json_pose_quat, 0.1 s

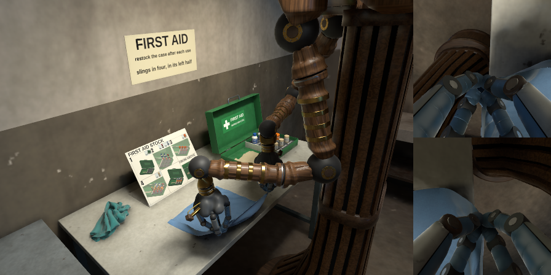R 226 66 923, -11 15 -98, -60 77 19, 0, tips 0 -10 181, 10 1 179, 0 10 180, -10 -1 178. L 267 426 923, -15 -12 -98, 76 62 -19, 0, tips 0 9 180, 11 2 181, 1 -10 179, -10 -2 178. Base. Camera -231 1122 1678, 56 -73 -40, -81 -59 -5
{"right": {"position": [0.226, 0.066, 0.923], "rotation": [0.029, 0.323, -0.942, -0.091], "gripper": 0.000, "thumb": [0.000, -0.010, 0.181], "index": [0.010, 0.001, 0.179], "middle": [0.000, 0.010, 0.180], "ring": [-0.010, -0.001, 0.178]}, "left": {"position": [0.267, 0.426, 0.923], "rotation": [0.040, -0.427, -0.899, 0.087], "gripper": 0.000, "thumb": [0.000, 0.009, 0.180], "index": [0.011, 0.002, 0.181], "middle": [0.001, -0.010, 0.179], "ring": [-0.010, -0.002, 0.178]}, "base": [0.000, 0.000, 0.000]}

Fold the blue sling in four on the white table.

{"right": {"position": [0.206, 0.069, 0.908], "rotation": [0.039, 0.333, -0.938, -0.091], "thumb": [0.000, 0.018, 0.162], "index": [-0.024, 0.000, 0.154], "middle": [0.000, -0.026, 0.153], "ring": [0.023, 0.000, 0.153]}, "left": {"position": [0.248, 0.429, 0.907], "rotation": [0.047, -0.438, -0.894, 0.084], "thumb": [0.000, -0.016, 0.163], "index": [-0.027, 0.000, 0.153], "middle": [0.000, 0.023, 0.154], "ring": [0.022, 0.000, 0.155]}}
